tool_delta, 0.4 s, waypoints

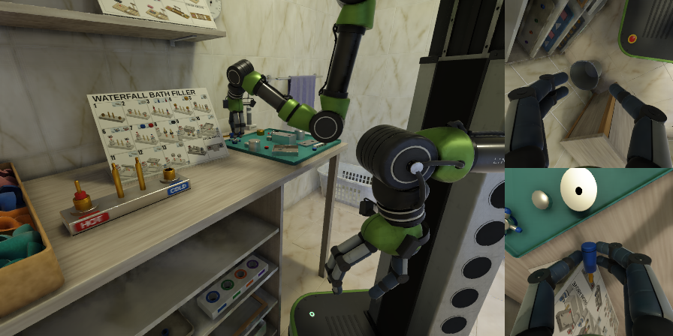R -71 222 953, 0 100 -2, 42 -2 -91, 16, tips 0 -16 145, 12 17 146, -12 17 146. L 169 341 309, -37 93 -1, 93 38 4, 60, tips 0 39 145, 12 -38 146, -12 -38 146. Base. Camera 314, -1 36 93, 100 2 0

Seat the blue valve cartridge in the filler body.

R402588508499503443485t500508497i500492497m500493498 L500500500500500500501t500500500i500499500m500499500
